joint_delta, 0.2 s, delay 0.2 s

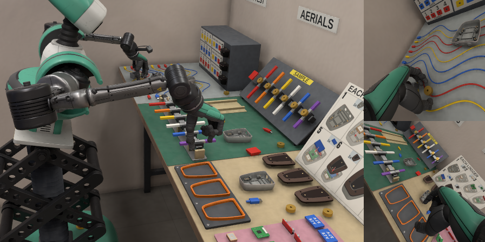R joints 78 116 -54 105 124 -68 -34, 397 -502 173, 0 0 -100, 91 42 0, 32, tips 15 14 125, 15 79 125, 7 44 74, -10 40 66, -21 39 59. L joints 109 102 -100 129 50 -81 82, 426 463 26, -1 0 -100, -62 -78 0, 40, tips 15 -20 124, 24 -74 125, 6 -75 125, -10 -40 66, -22 -39 60. Torso joints 158. Base. Camera 64 -1384 670, 27 86 -42, 96 -28 4

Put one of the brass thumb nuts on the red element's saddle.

R500500500500500500500499t500501500i500500500m500500499r500500500l500500499 L489498491498487514511488t500494500i500508500m500507500r500500500l500501499 B500500500
